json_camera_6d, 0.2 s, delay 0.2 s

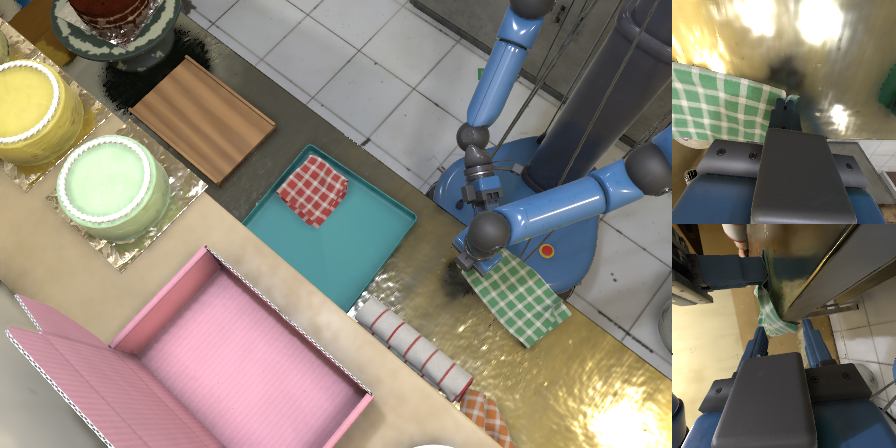R 355 18 1308, 17 98 -4, -15 6 99, 51. L 297 87 1267, 6 33 94, -62 -73 29, 2. Base. Camera 2078, -5 -33 -94
{"right": {"position": [0.355, 0.018, 1.308], "rotation": [-0.973, 0.165, -0.161, -0.153, 0.063, 0.986], "gripper": 0.051}, "left": {"position": [0.297, 0.087, 1.267], "rotation": [-0.779, 0.605, -0.165, -0.625, -0.725, 0.289], "gripper": 0.002}, "base": [0.000, 0.000, 0.000]}

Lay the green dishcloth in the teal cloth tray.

{"right": {"position": [0.357, 0.023, 1.304], "rotation": [-0.973, 0.166, -0.161, -0.153, 0.063, 0.986], "gripper": 0.032}, "left": {"position": [0.297, 0.087, 1.267], "rotation": [-0.779, 0.606, -0.164, -0.625, -0.725, 0.290], "gripper": 0.003}, "base": [0.000, 0.000, 0.000]}
